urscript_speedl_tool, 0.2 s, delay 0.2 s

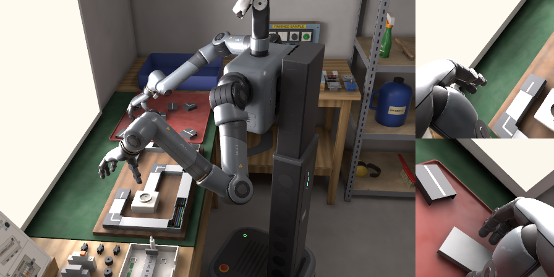R -371 1008 1781, -1 100 0, -100 -1 -2, 51, tips 17 13 124, 27 80 125, 6 80 124, -13 40 66. L -300 815 1067, 0 100 0, 87 0 -49, 96, tips 17 13 122, 29 -106 123, 6 -107 125, -18 -107 121. Base. Camera 1839, -2 54 84, 100 4 0

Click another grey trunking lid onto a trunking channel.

speedl(in_tool([0.001, 0.001, 0.008, 0.00, 0.00, 0.00]), a=5) # right
rq_move(120) # right
set_thumb([0.000, 0.000, 0.000]) # right
set_index([0.000, 0.000, 0.000]) # right
set_middle([0.000, 0.000, 0.000]) # right
set_ring([0.000, 0.000, 0.000]) # right
speedl(in_tool([0.000, 0.000, 0.000, 0.00, 0.00, 0.00]), a=5) # left
rq_move(0) # left
set_thumb([0.000, 0.000, 0.000]) # left
set_index([0.000, 0.000, 0.000]) # left
set_middle([0.000, 0.000, 0.000]) # left
set_ring([0.000, 0.000, 0.000]) # left
set_base([0.000, 0.000, 0.00])
